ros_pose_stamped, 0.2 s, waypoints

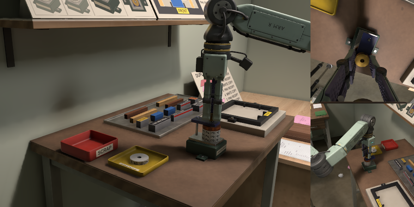R 619 -150 116, 0 0 -100, 39 -92 0, 27. Camera 260 530 348, 60 -75 -27, -78 -63 1
pose: {position: {x: 0.6194, y: -0.1500, z: 0.1165}, orientation: {x: -0.980, y: -0.199, z: 0.000, w: 0.001}}
gripper: {position: 0.0270}

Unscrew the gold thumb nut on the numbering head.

pose: {position: {x: 0.6194, y: -0.1502, z: 0.1162}, orientation: {x: -0.980, y: -0.199, z: 0.000, w: 0.001}}
gripper: {position: 0.0424}
